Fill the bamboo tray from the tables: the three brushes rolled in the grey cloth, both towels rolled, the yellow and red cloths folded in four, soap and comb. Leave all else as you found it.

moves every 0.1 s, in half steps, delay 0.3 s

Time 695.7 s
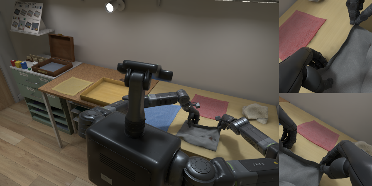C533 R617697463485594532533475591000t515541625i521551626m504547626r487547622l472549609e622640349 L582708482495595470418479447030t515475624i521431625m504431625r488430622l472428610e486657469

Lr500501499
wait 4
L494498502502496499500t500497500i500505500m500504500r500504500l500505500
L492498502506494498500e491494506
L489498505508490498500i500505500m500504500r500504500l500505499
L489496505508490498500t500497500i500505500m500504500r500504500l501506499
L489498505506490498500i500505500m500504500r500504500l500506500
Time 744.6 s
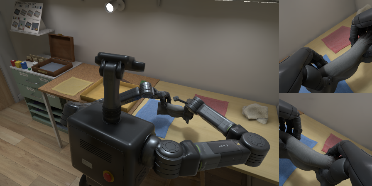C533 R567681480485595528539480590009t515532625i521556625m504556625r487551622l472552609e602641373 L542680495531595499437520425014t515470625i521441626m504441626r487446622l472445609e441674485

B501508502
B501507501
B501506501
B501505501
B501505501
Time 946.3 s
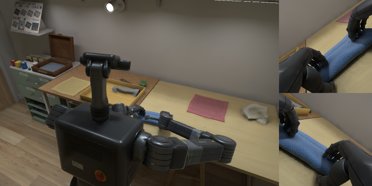C533 R534708486496594535526468591048t515515624i521578625m504578625r487579622l473581609e586661391 L501708498530594518445532423048t515485625i521422625m504421625r488421621l473419609e395686471

hold
R501502502502500499500t500505500i500495500m500495500r500494500l500495500e501498502 L501502502502500499500t500494500i500505500m500505500r500505500l500506500
R503502503504500499500t500511500i500489500m500489500r500489500l500489500e500498500 L501504504t500489500i500511500m500511500r500511500l500512500
R503504503504500499500t500512500i500489500m500488500r500488500l500488500 L501504504504500499500t500488500i500512500m500512500r500512500l500513500
R503502503504500499500t500511500i500488500m500488500r500488500l500488500 L501502504503500497500t500489500i500512500m500512500r500512500l500512500
R502502501t500510500i500488500m500488500r500489500l500489500 L501500502503500497500t500490500i500511500m500512500r500512500
R502502501504500499500t500501500i500498500m500499500r500495500l500496500 L501500504t500497499i500502499m500501499r500507500
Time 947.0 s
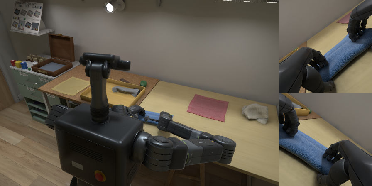C533 R534708486497593537526465590035t515522624i521572625m504572625r487572622l473574609e586662391 L501708499530593520446534423034t515477625i521428625m504428625r488427622l472427609e395687470

R505504503t500508498i500495499m500497499r500494500l500496500 L501502504502498499500t501491497i500506498m500503498r500507500l500505500
R505506503501502498500t501514496i499492497m500495498r500494499l500496500 L502504506504498499500t501485495i500509497m500505498r500507499l500506500
R507504504501502498500t501517495i499490497m500493498 L502504506
R505506503501502498500t501512497 L502504506502500499500
R507506502504500499500 L499504504502500499500
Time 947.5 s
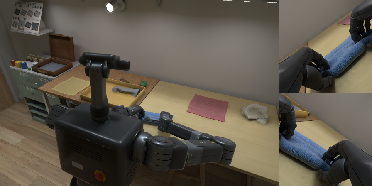C533 R535708487497592540525462589019t516530624i521564626m504565625r487562622l472562609e586663391 L502708500532592523447538424014t516467623i521438625m504437624r488438622l472438609e395688469

R507506502 L500504506504500499500
R509506504502502499500 L500506506
R509506504501502498500t499509497i500493498 L500506508502498499500
hold
hold
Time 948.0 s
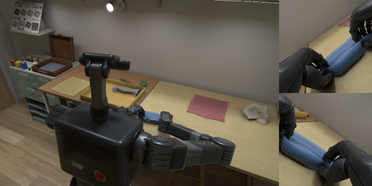C533 R535708488499591542524459588009t517536623i521561625m504561625r487558622l472559609e585664390 L503708501534590526447541426008t517463623i521440625m504440624r488443622l472442609e395689469

R506506500
Rl500499500
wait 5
R507500502496502501500 L500498506497500503500
R510494506492502502500 L502492508493500504500
R510488508491502504500r500498500 L503488510491500504500
R508484508491500504500 L502484508493500504500
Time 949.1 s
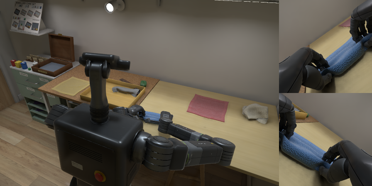C533 R536708489500590543524458587009t517537623i521561625m504561625r487558621l472558609e585664390 L503708501534590527447542426008t517463623i521440625m504440624r488443622l472442609e395689468

R508482506493500504500 L502482508493500504500e509482520
R508480506492500502500m501497499 L504480507491498504500
R508482508485502506500 L504482509485498506500
R509482512480502509500e502460524 L505482513480500509500
R510482516476500510500e501456527 L506482517476500510500
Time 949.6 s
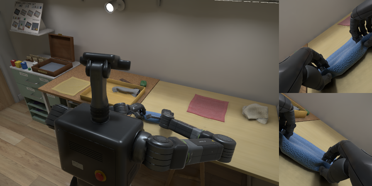C533 R537706490497593538525464590009t517537623i521560625m504560624r487557622l472558609e586660392 L504706503531592521446536424008t517463623i521441625m504440624r488443622l472442609e397686472

R510482516476500510500 L506484517476500512500t500491497
R508482516474500511500 L506484517476500512500
R508482516474500511500 L506484517476500512500
R510486516476500510500m500497500 L508486516476500510500r500501500
R510492516478500510500 L508492516478500510500t500491497
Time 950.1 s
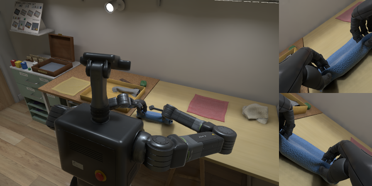C533 R539702493489597520528483594008t517537623i521560625m505560624r487556622l472558609e586651398 L506702506523597504444516419007t517463623i522441625m504440624r488444622l472442609e405679479

R511496518480500509500t499510497 L508496516478500510500m500502499
R509494518480500509500i500493499r500499500l500499500 L507496519478500510500l500501500
R509494518480500509500 L509496518480500509500
R511496518478500510500t499511497m500497499r500498500 L507496519480500509500
R510498516480500509500i499493498l500499500 L508500516482500509500
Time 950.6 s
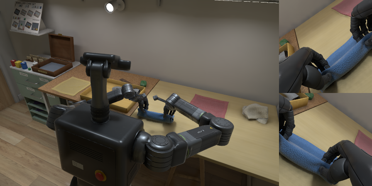C533 R541700497481598503529503596008t517536623i521560624m505559625r487556622l472558609e584647404 L508700509514598486443497418007t516462623i522441625m504440624r488444622l472442609e411675482

R508500514484500508500m500496499r501498500l500499500 L506502515484500508500
R508502514485500506500r501498500l500498500 L506502515486500508500
R508502514485500506500t499509497i500494498m500497499 L506502515485500506500
R508502514485500506500t499507498i500495499r500498500 L506502517485500506500
R508504514485500506500t499505499i500496499m500498500e475494529 L506504515487500505500
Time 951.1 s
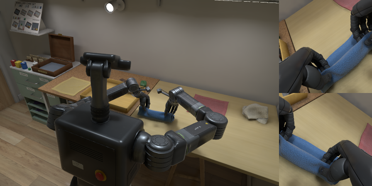C533 R543700501472595485527523593007t517536624i521559625m504558625r487555622l472556609e579645412 L510700513506595469444477420007t516462623i522441625m504441624r488444622l472443609e421670484

R508506514489500505500t499504499m500499500 L506506515489500505500
R508506514t499504499i500497499l500499500 L508508514493500504500
R510508514497502503500r500499499 L508508514
R510508516t498503499 L508508516499500502500
R508510514498500501500 L506510515
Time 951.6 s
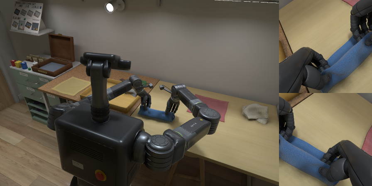C533 R545702504467591474526535590008t517535625i521558626m504557625r488553622l472555609e575645417 L512701517502591458446466423006t516462623i522441625m504441624r488444622l472443609e427667485

R505510513501500498500i500498500r500499500 L505512513502500499500
R507512511503500497500 L505512511505500497500
R506512509505500497500t498503500 L504512509505498497500
Rt498503499 L502508506
R501502502 Li499507498
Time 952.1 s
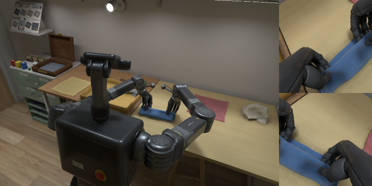C533 R547704508466590473526537589009t517534625i521559626m504557625r487552621l472554609e571646421 L514704521500590457446463424006t516462623i522441625m504441624r488444622l472443609e432665485

Ri499497499m500498500r500499500l500499500
hold
Lt500491497m500502500r500501500
R499498498504500499500t498502500i500499500m500501500r500502500l500502500 L499498498502500499500t500494498i500504499m500501500r500499500l500498501
R499498498506500498500t498494500i500508500m500510500r499513501l498511501 L499496498506500498500t499506501i500495500m500492501r500489501l499489501
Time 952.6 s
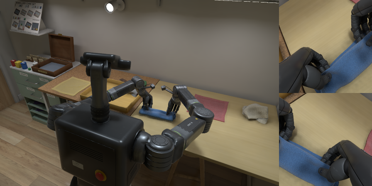C533 R548706510467591475526534590010t517533625i521559626m504557626r487551622l472553609e570647422 L515706522502591459446466423006t516462623i521441625m504441624r488444622l472443609e433666484

R499498498510500497500t498485500i500517500m500518500r500525501l499520501 L500498500509500496500t499519502i500484501m500483501r500484500l499481501
R498496499510500497500t499483499i500519499m500515499r501520500l500523500 L500498500509500496500t499523501i500481500m500484500r500482500l500479499
R498496499509500496500t499484499m500514500r501517499 L502498499509500494500t499522501i500484500m500487500
R497496497509500496500t500488499m500508500l501511499 L502496499509500496500t499516500i500493500r500490500l501492499
R498498499510500497500t499492499l501506499 L502496499509500496500t499511499
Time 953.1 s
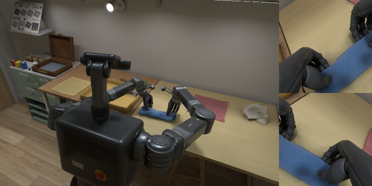C533 R548706510469593480527529592035t515522625i521573626m504572626r487572623l471571610e572647419 L515706523504593463445471421034t516476624i521428626m504427625r487430622l471426610e431667484

R498498499510500497500t500498500 L502496499509500496500
R498498499510500497500t500502500l501501500 L500498500509500494500t500503499
R498496499509500496500t500504501 L501498502509500494500t500499500e486502502
R498498499509500496500 L501498502509500494500t500497500
R498496499509500496500 L502498499509500496500t499496501
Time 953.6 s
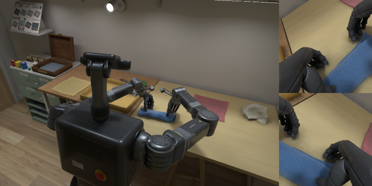C533 R548706510471595486528522594054t515510624i521579625m504579626r488580622l472582609e574648417 L516706523507595469445478420057t515493624i521421626m504421625r487420622l472418609e429668484

R499498498513500495500t500502500 L500498500513500495500t500496501
R500494500521500493500 L500494500520500491500t500496501
R500494500526500489500e517500479 L500494500526500487500t500496500
R498492501528500487500 L502492499528500487500
R498492501528500487500 L500494500528500487500t500497500
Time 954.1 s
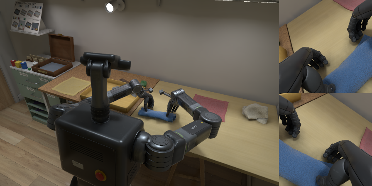C533 R548706511476597497528509595050t515514625i521579625m504579626r488580622l473582609e577649413 L516706524513597480444491418053t515489624i521421626m504421625r487420622l472418609e424671484

R498494501528500487500 L502494499528500487500
R498494501526500489500 L500494500526500489500t500498500
R496492501524500490500 L501492498522500490500t500498500
R498492501520500491500t500501499 L499492498520500491500
R498492501518500491500 L499492498518500491500
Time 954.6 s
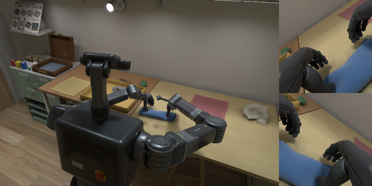C533 R548705512487597518528486595050t515514625i521579625m504579626r488580622l473582609e580650409 L517705525523597501444514418050t515486624i521421626m504421625r487420622l472418609e418675482

R498490501519500493500 L500490500518500491500
R498490499519500493500 L499490498518500491500
R498488494513500495500e504506491 L497488497
R497484490499500498500 L494484491500500500500
R496480486490500503500t500500501 L491480488491500504500
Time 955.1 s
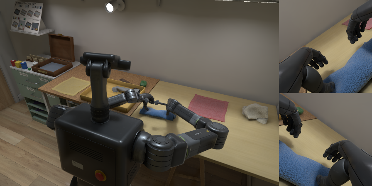C533 R548703513494594534526468591049t515515624i521579625m504579626r488580622l473582609e582655405 L518703526531594517445531422049t515485624i521421626m504421625r487420622l472418609e414679479

R496480485487500505500 L490480484487500507500t500501500
R495480483487502505500t500499501 L488480487487500507500
R495480483485502506500 L488480487487500507500
R495480483485500504500 L488480487487500507500t500501500
R495480483485500504500 L490478486487500507500
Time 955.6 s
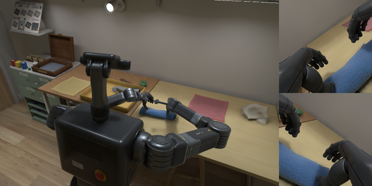C533 R548699510493595532527471592049t515515624i521579625m504579626r488580622l473582609e583652403 L516699524529595514445529421049t515484624i521421626m504421625r487420622l472418609e413678480

R496482486488500503500 L491484488489500507500
Le502486508
L497496497
hold
hold
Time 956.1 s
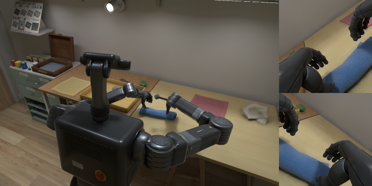C533 R547695506490597521528483594050t515514625i521579625m504579626r488580622l473582609e584647404 L513695520523597505444517419050t515485624i521421626m504421625r487420622l472418609e413674482

hold
R498500499499498502500t500498500i500503500m500503500r500503500l500503500 L501500498498498499500t500503500i500498500m500497500r500498500l500498500
R496502499497496505500t500492500i500509500m500508500r500508500l500508499 L503502495495496497500t500509500i500492500m500492500r500492500l500492500
R494504502497496505500t500486500i500514500m500513500r500513500l500510499 L502504493493494498500t500514500i500487500m500487500r500487500l501491499
R494504502497496505500t500483500i500517500m500517500r500516500l500511497 L502504493494494500500t500517500i500483500m500483500r500483499l501489497
R494504502495494505500t500486500m500514500r500513500l500509497 L503504495494494500500t500514500i500486500m500486500r500486499l500490496
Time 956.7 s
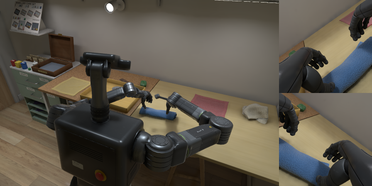C533 R547695506488597520528484595052t515513625i521580625m504581626r488581622l472584609e584647404 L513695520523597504444516418052t515487624i521420626m504419625r487419622l472417609e413673483

R494504502496494507500i500507500r500508499l500508497 L503504495494494500500l500492497
R494504502497496505500 L503506495493494498500l499494497
R494504500497496505500i500501500 L502506493493496498500
R494504500495496505500r500501500 L502504493493496498500
R494506502495496505500 L503502495494496500500
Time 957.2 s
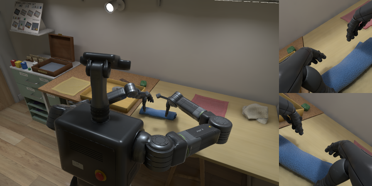C533 R545697507482597516524488596092t515493625i521600625m504600626r488600621l472599605e584647405 L515697519524597499449512415092t515507624i521399626m504400625r487399621l472401605e415675482

R492504502497496505500 L503504495494494500500
R494504502497496505500 L501506496494494500500l500501500
R494504502497496505500 L500506494493494498500
R496506501497496505500 L502504493495496497500l501501501
R496510499497496505500 L501508496496498499500l501501501
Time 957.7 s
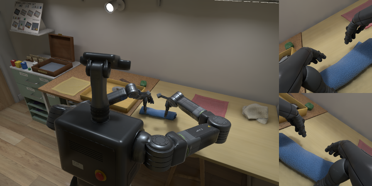C533 R544699507478597513522492597092t515493625i521600625m504600626r488601621l473599605e583647406 L515699518525597495453508412092t515507624i521399626m504400625r487399621l472399604e417675481

R498512499 L499512498
R500514500498500501500e498500507 L500516500l500499500
R500514500 L500516500498500501500
R500514500498500501500 L500516500
R498514499 L500514500
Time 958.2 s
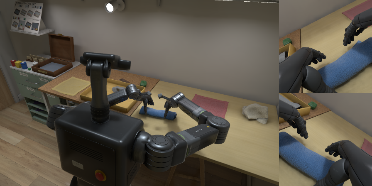C533 R543702508474596509519495598092t515493625i521600625m504600626r488601621l472599605e582648407 L516702517526596492455504411092t515507624i521399626m504400625r487399621l473401605e417677480

R498514499 L499514498
R498514499 L498512499
R499514498 L498512499
R499514498 L498514499
R499512498 L499514498
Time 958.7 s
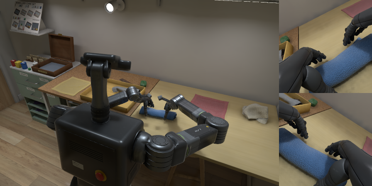C533 R543706508474596509519496598092t515493625i521600625m504600626r488601621l472599605e582650407 L516706517526596491455503411092t515507624i521399626m504400625r487399621l473401605e417679480

R499510498 L499512498
R499506498 L499506498
hold
hold
Rt500501500i500497500m500498500r500497500l500497501 Lt500498500i500501500m500503500r500504500l500503501
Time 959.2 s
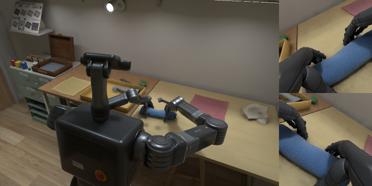C533 R543709508474596509519496598092t515493625i521600625m504600626r488601621l472599605e581651407 L516709517526596491455503411092t515507624i521399626m504400625r487399621l473401605e417680479

Rt500507500i500492500m500493500r500491500l500492503 Lt500492500i500507500m500508500r500509500l500507503
R500498500498500501500t500510500i500488500m500489500r500487500l500489504 L500496500498500501500t500489500i500510499m500512500r500513500l500511504
Rt500510500i500489500m500489500r500487500l499488502 Lt500489500i500509499m500512500r500513500l499512502
R498496499t500509500i500489500m500489500r500487500l499490500 Lt500490500i500509499m500512500r500513500l499511500
Rt500509500i500489500m500488500r500488500 Lt500490500i500511500m500512500r500513500
Rt500509500i500489500m500488500r500488500l500493499 L498496499t500490500i500513500m500512500r500512500l500508499
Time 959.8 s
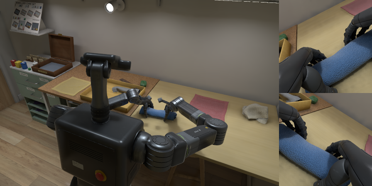C533 R543710508474596508519497598075t515501625i521590626m504592626r488591621l473586610e581651407 L516709517525596490455503411074t515498625i521408626m504409625r487410621l473412610e417680479

R499496498498500501500t500508500i500488500m500488500r500488500l500490500 L498496499498500501500t500491500i500513500m500512500r500512500l500511500
Rt500508500i500488500m500487500r500488500l500489500 Lt500490500i500512500m500512500r500512500l500513500
R500496500t500510500i500487500m500487500r500488500l500489500 Lt500490500i500512500m500512500r500512500l500512500
Rt500511500i500487500m500487500r500489500l500495500 Lt500489500i500512500m500513500r500511500l500505500
Rt500512499i500493499m500494499r500495500l500494500 Lt500488500i500511500m500506500r500505500l500505500
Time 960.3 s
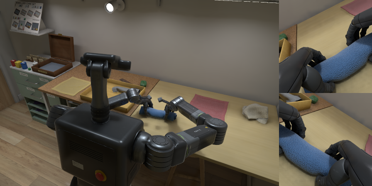C533 R543709508473596507519498598046t515514625i521574626m504575626r488573621l472572610e581651408 L516709517525596489455502411043t515484625i521425625m504427626r487429621l472428609e417680479

Rt500514499i500494499m500493499r500495500 Lt500487500i500505500m500506500r500504500
Rt500504499m500498499r500494500l500494500 Lt500493499i500505499
Rt500506498i500494499m500497499r500493500l500494500 Li500503499m500503499r500503500l501503500
Rt501510497i499492498m500495499r500493500l500494500 Lt499490497i499507498m500505498r500507500l501507500
Rm500496499 Lt500485496i499509498m500505498
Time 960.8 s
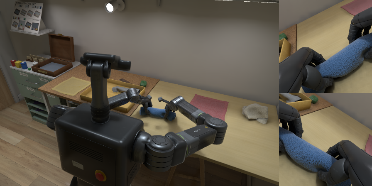C533 R543709508473596507519498598018t515528625i521560625m504561625r488560622l472561610e581651408 L516709517525596489455502411019t516472626i521438626m504439626r487440622l472439609e418680479

Lt500485496
Ri500494499m500498499l500498500 L498498499
Rm500497499r500498500
Rt500509498
Ri500494498r500497499l500499500
Rt500510498m500497499
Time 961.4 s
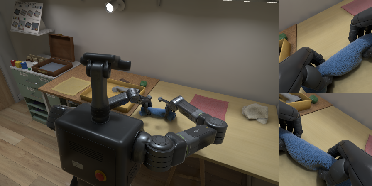C533 R543709508473596507519498598013t515530624i521557625m504558625r488554622l472555610e581651408 L516709517525596489455502411012t517468624i521440626m504442626r487446622l473445609e418680479

Ri499493498l500499500
hold
Rm500497499r500498500l500499500
Rt501511498i500493498r500497500
R499494498m500496499l500499500 L498492501
R499486498t501511497 L500484500
R499480498500502500500t500510498r500497499l500498500 L500478500
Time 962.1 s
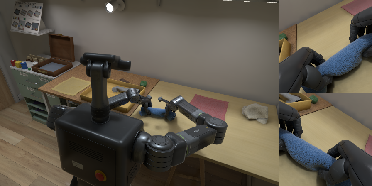C533 R543709508473596507519498598012t515529624i521556626m504557625r487552622l472553610e581651408 L516709517525596489455502411012t517468624i521440626m504442626r487446622l473445609e418680479

R499478498t500508498 L499476498500502500500
R499478496500502500500t500506499i499494499m500498500 L499476498
R499478496t500506499i499495499 L500478500e500484508
R499478498t500505499r501498499 L500478500
R500476500500502500500t500506499m500497500r501497499l500499500 L498478501500502500500
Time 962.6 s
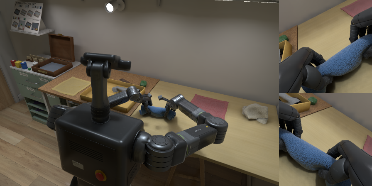C533 R543706508473596507520498598011t515530625i521556626m504556625r487550622l472551610e581650408 L516706517525596489454501411012t517468624i521440626m504442626r487446622l473445609e418679480

R496470501502504499500 L497470503500504500500
R493458504502506499500t500506499i500495499 L494458510502506499500
R489452507502506499500 L491450515504506499500
R487448507502506499500e497474511 L489450515501506498500
R487450507501506498500e497472511 L489450515501508498500
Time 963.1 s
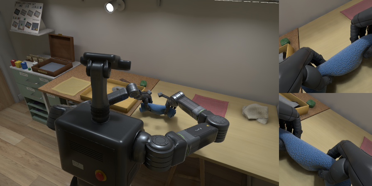C533 R543700508474596508522498598012t515528625i521555626m504555626r487549622l472550610e582647407 L516700518525596489453502412012t518468624i521440626m504442626r487446622l473445609e418675481

R489450505501508498500m500497499e495474512 L491450515502508499500
R489450507502508499500e494478510 L491450515504508499500
R489450507504508499500 L491450515504506499500
R493466504i500495499 L494466508502504499500
R496484501 L497484503
